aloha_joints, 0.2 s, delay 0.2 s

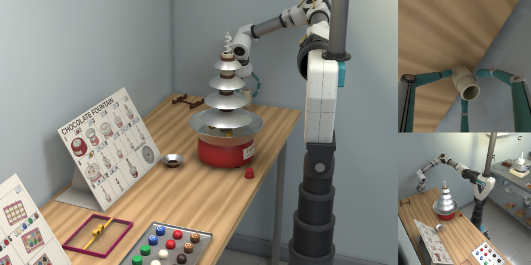R joints 24 102 -52 84 -100 63 -85, 310 -760 42, -7 -37 -93, -17 -91 37, 61, tips 0 -37 199, 32 18 199, -32 18 199. Torso joints 388. Base. Camera 104 1889 1078, 14 -90 -42, -99 -16 0
[0.420, 1.774, -0.904, 1.464, -1.743, 1.100, -1.485, 0.35, 0.000, -0.037, 0.199, 0.032, 0.018, 0.199, -0.032, 0.018, 0.199, 0.388, 0.000, 0.000, 0.000]

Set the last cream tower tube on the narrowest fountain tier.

[0.420, 1.774, -0.904, 1.464, -1.743, 1.100, -1.485, 0.16, 0.000, -0.024, 0.199, 0.020, 0.012, 0.198, -0.020, 0.012, 0.198, 0.388, 0.000, 0.000, 0.000]
